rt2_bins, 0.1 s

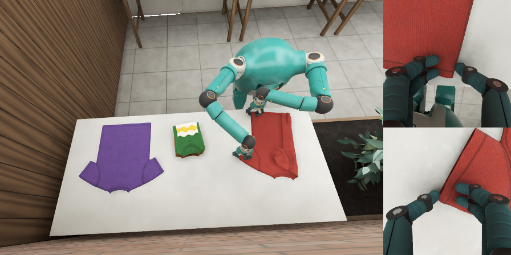R 571 -227 817, 1 4 -100, 13 99 4, 23, tips 0 -19 144, 12 21 146, -12 21 146. L 281 -98 817, 0 3 -100, -1 -100 -3, 23, tips 0 20 145, 12 -20 146, -12 -20 146. Base. Camera 904 -509 1963, -43 -1 -90, 6 100 -4

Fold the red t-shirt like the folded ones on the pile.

0 128 129 128 128 128 128 245 128 129 128 128 126 127 128 126 127 128 129 127 128 128 128 238 128 128 128 128 128 128 128 128 128 128 128 128
